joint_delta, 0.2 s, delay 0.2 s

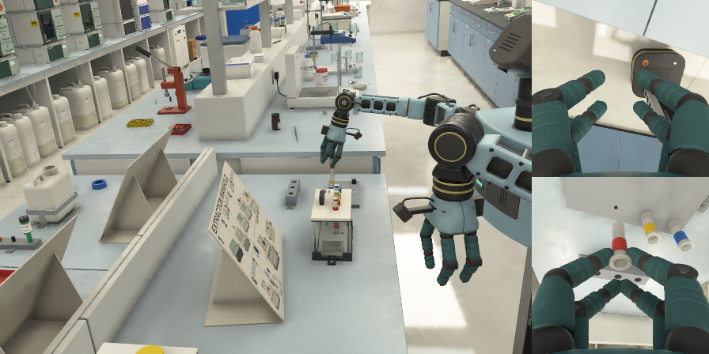R joints 116 107 -108 82 -91 79 66, 360 -656 132, 31 0 -95, 0 100 0, 8, tips 19 -12 130, 19 12 131, -19 5 128, -19 -5 128. L joints 137 73 -108 111 -67 111 -50, 382 331 318, 0 0 -100, 0 -100 0, 30, tips 19 23 131, 19 -23 131, -19 -23 131, -19 23 131. Torso joints 641. Base. Camera 720 1002 798, -7 -92 -39, -99 11 -7

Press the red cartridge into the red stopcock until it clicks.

R505494606658490619649492t500522489i500466477m500473480r500528480 L500500500500500500500501t500500500i500500500m500500500r500500500 B500500500
